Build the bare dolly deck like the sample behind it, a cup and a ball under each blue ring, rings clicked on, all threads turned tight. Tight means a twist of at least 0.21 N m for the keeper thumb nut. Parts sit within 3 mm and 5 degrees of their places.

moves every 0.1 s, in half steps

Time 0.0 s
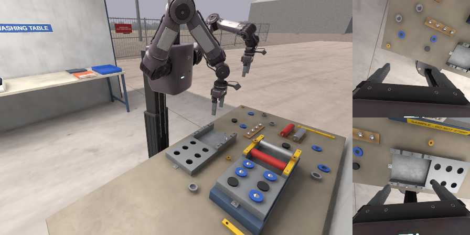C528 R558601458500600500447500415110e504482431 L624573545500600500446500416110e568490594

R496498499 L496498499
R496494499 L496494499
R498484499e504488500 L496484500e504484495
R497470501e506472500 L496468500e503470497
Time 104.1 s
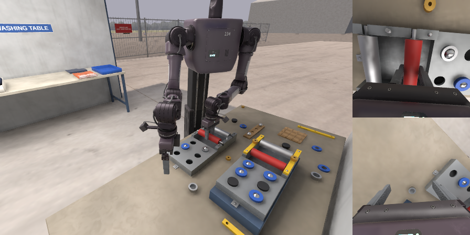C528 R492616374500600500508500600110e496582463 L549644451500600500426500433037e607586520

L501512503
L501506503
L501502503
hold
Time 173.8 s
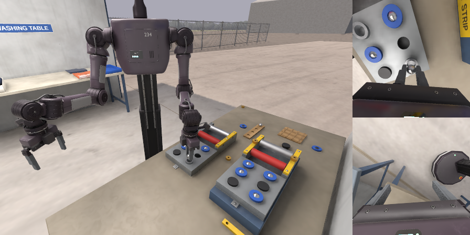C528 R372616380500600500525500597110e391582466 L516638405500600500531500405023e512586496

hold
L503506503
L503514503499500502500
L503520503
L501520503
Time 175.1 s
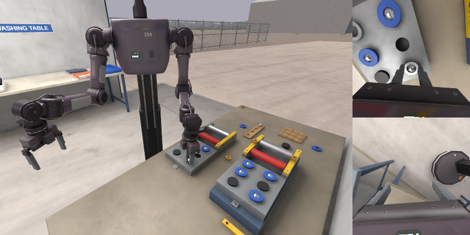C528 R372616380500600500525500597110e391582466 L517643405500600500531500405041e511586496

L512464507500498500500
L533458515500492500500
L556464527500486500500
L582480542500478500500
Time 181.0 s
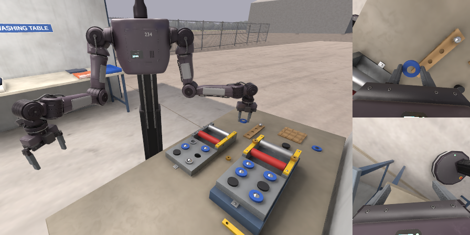C528 R372616380500600500525500597110e390582466 L609633481501600500598499479045e523585505

L423488396499528502500
L419496396499530502500
L415498399499532502500
L413500405498532499500
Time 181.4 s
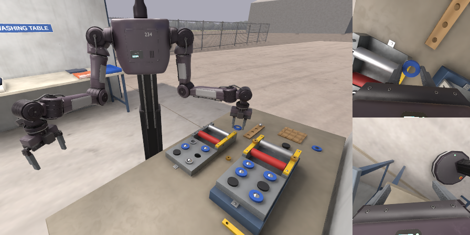C528 R372616380500600500525500597110e390582466 L591633458500600500590500457045e516586506

L410500408498532499500
L406500411499534502500
L406498413499534502500
L402502416500534500500
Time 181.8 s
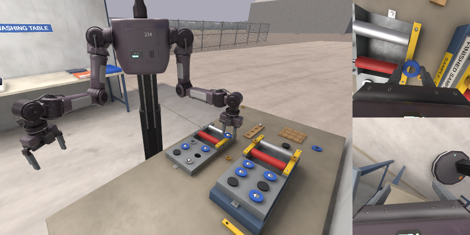C528 R372616380500600500525500597110e391582466 L573633440500600500579500438045e513586508

L398504421498534499500
L396508426497534501500
L395510428499534502500
L392512431500534500500
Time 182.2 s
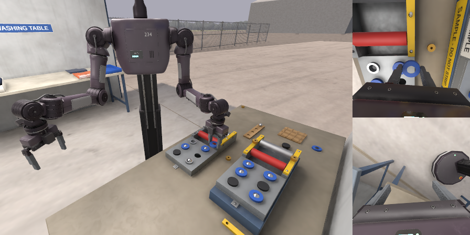C528 R372616380500600500525500597110e391582466 L547635421501600500557500418045e514586506

L390510435500532500500
L396510443499530502500
L403508451497526501500
L418506463497520501500
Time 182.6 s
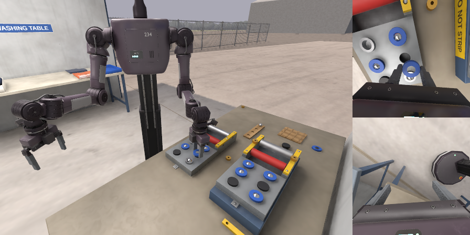C528 R372616380500600500525500597110e391582466 L525637409501600500539500408045e514586499

L436506472499516502500
L458502481499512502500
L476502490
L490500498500502500500
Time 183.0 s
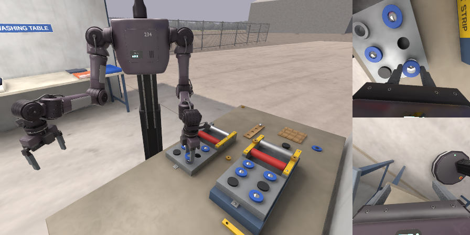C528 R372616380500600500525500597110e391582466 L516638405500600500532500405045e512585495

hold
hold
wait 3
L503500503
hold
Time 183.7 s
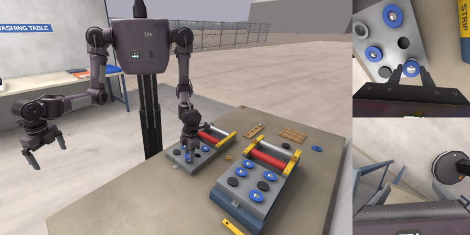C528 R372616380500600500525500597110e391582466 L516638405500600500532500405045e512585495

hold
hold
L502508501
L502520501
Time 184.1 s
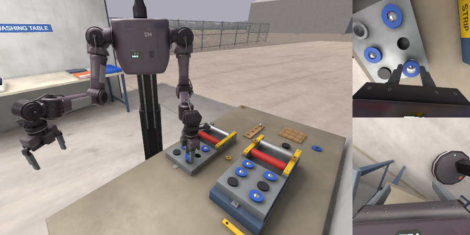C528 R372616380500600500525500597110e391582466 L516640405500600500532500405045e512585495

L499526502
L499526502
L501520503
L501512503
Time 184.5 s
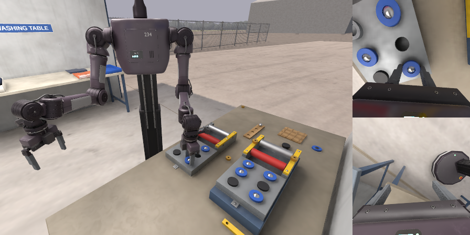C528 R372616380500600500525500597110e391582466 L516645405500600500532500405045e511585495

hold
L501504503
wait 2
L501508503
L501512503
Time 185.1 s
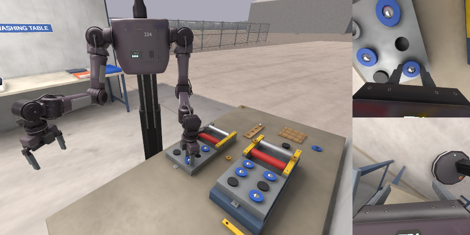C528 R372616380500600500525500597110e391582466 L516645405500600500532500405045e511585495

L501516503
L501518503
L501520503
L501522503
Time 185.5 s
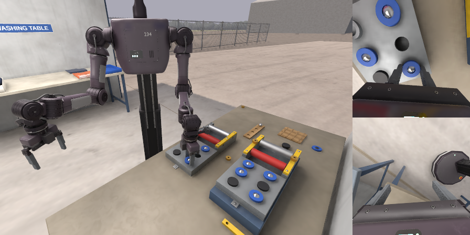C528 R371616381500600500525500597110e391582466 L516645405500600500532500405045e511585494

hold
hold
L501510503
L501502503499502502510
L501500503
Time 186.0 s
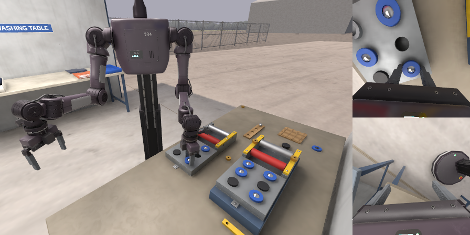C528 R372616380500600500525500597110e391582466 L516645405500600500531500405045e511585495

L501500503500500500500
hold
hold
hold
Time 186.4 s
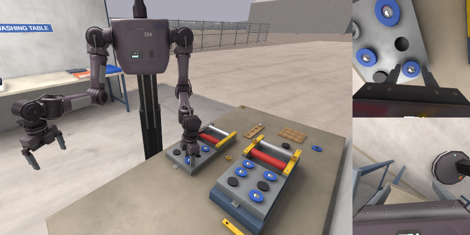C528 R372616380500600500525500597110e390582466 L516645405500600500531500405055e511585495

L501494503
L501478503
L501462503
L501460503
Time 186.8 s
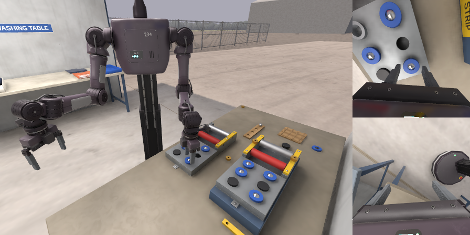C528 R372616380500600500525500597110e391582466 L516640405500600500531500405055e512585495

L501466503
L501478503
hold
hold
hold
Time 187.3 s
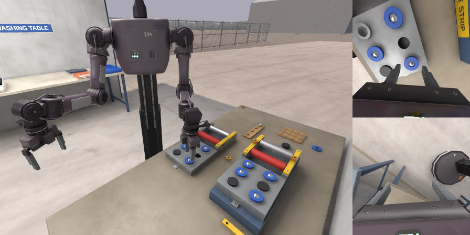C528 R372616380500600500525500597110e391582466 L516636405500600500531500405055e513585495

B501501497
B505504487
B511509473
B517513459
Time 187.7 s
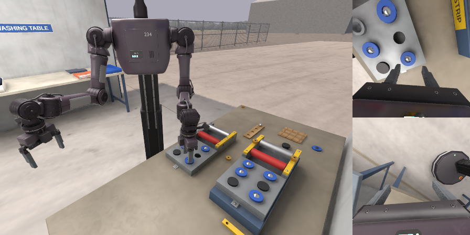C528 R368616382500600500529500596110e391582467 L514636401500600500528500404055e514585491

B522515447
B526517438
B528520432
B529521429
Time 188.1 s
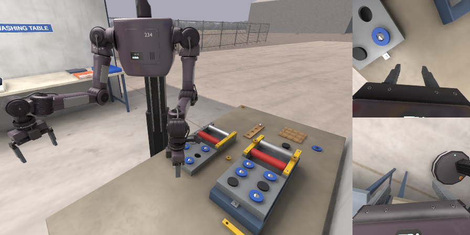C528 R354616389500600500545500589110e392582469 L501636381500600500510500400055e517585470

B530520428
B529519430
B526518435
B522516444
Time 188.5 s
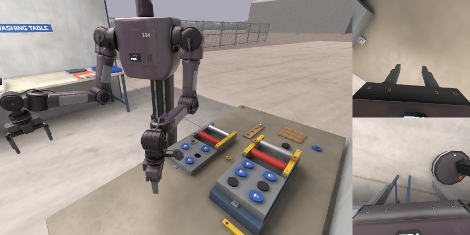C528 R338616402500600500565500576110e393582471 L479636361500600500486500401055e516585446

B518513455
B513509467
B508505481
hold
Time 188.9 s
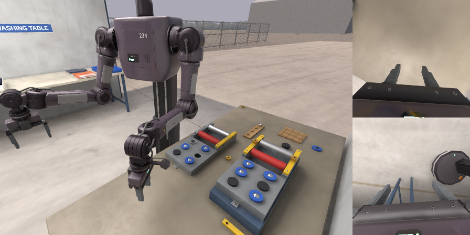C528 R333616408500600500571500570110e394582473 L470636355500600500478500403055e514585434

hold
hold
hold
hold
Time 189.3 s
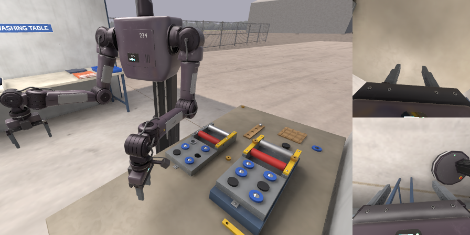C528 R333616409500600500571500570110e394582472 L470636355500600500478500402055e513585434

L516488493500502500472
L535478488500504500500
L565482478500508500500
L592492468500512500500
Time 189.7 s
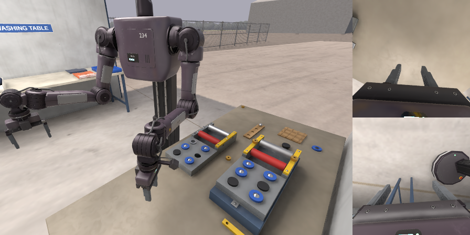C528 R333616408500600500571500570110e394582472 L480633351500600500473500404045e515585434

L611498458500516500500
L620502453500518500500
L625504451500518500500
L625506451500520500500
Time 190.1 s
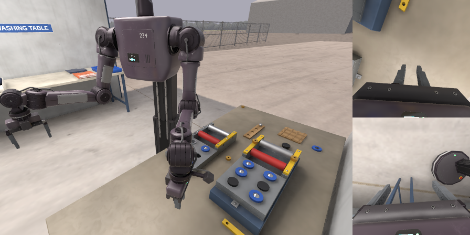C528 R333616408500600500571500570110e394582472 L506634341500600501461500408027e516585431

L624508453500522500500
L624510453498522499500
L624510453498524499500
L622510454498526499500
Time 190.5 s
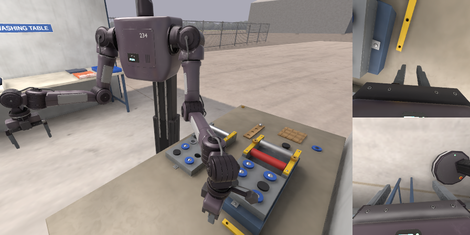C528 R333616408500600500571500570110e394582472 L530636331500600500447500415027e519583421

L617508456498526499500
L607506459500524500500
L589504467500522500500
L568502475498518499500
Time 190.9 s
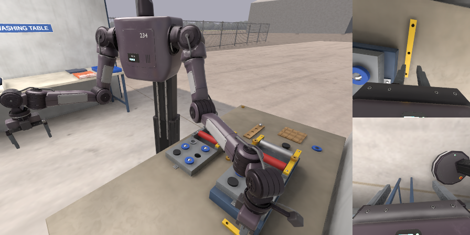C528 R334616408500600500571500570110e394582472 L555638321499600501431500428027e528576409

L545502486499512497500
L526498493499506497500
L512496498
L502498501
